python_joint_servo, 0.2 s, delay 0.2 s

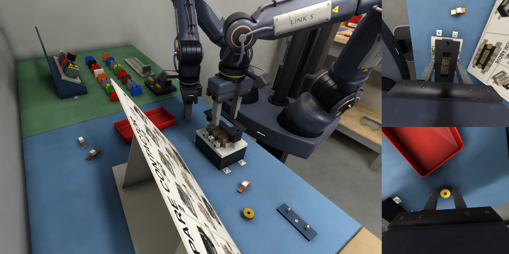R joints 25 32 48 120 -51 59 -91, 372 -152 21, 0 0 -100, -55 -83 0, 37. L joints -18 28 16 96 -26 71 -54, 418 49 134, 0 0 -100, 99 -16 0, 53. Torso joints 462. Camera 834 342 479, -55 -56 -61, -74 67 5
right.servo_j([0.441, 0.555, 0.841, 2.093, -0.895, 1.030, -1.584])
right.gripper.move(0.037)
left.servo_j([-0.322, 0.481, 0.284, 1.682, -0.447, 1.233, -0.945])
left.gripper.move(0.053)
torso.move(0.462)

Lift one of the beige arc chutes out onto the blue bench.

right.servo_j([0.352, 0.483, 0.876, 2.002, -0.754, 1.145, -1.451])
right.gripper.move(0.031)
left.servo_j([-0.299, 0.399, 0.293, 1.666, -0.418, 1.318, -1.000])
left.gripper.move(0.045)
